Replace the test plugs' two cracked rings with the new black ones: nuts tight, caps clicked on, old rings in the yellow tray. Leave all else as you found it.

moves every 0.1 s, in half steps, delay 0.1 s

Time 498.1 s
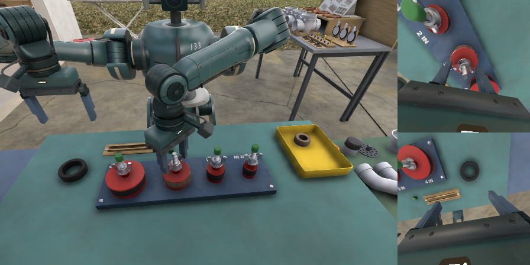C541 R422580351500600500401500490110e365548396 L488599333500600500436500423056e546533380

L474498520
L485498513
hold
hold
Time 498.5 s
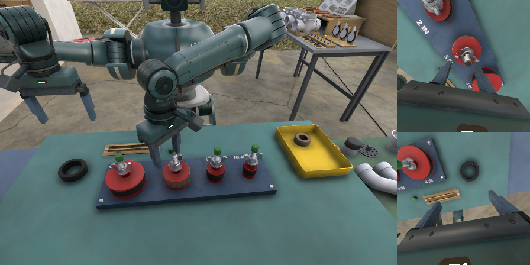C541 R422580351500600500401500490110e365548396 L484598336500600500436500423056e544532380

L500502500502500500460
L500500500502500500460
L498500500500500500460
L500500500500500500460
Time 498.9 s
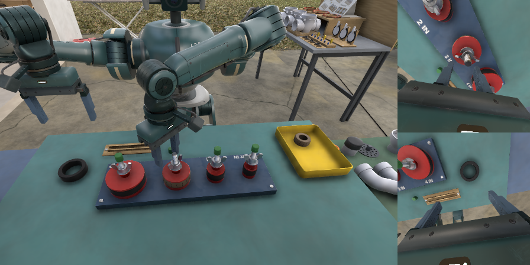C541 R422580351500600500401500490110e365548396 L484598336500600500436500423042e544532380

L500500500500500500462
hold
L500500500
Le496494504
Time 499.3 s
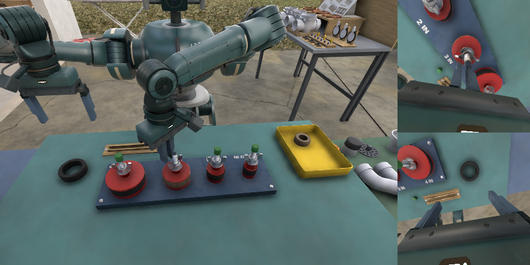C541 R422580351500600500401500490110e365548396 L484598336500600500437500423006e544532380

hold
hold
L500500496
L493500479
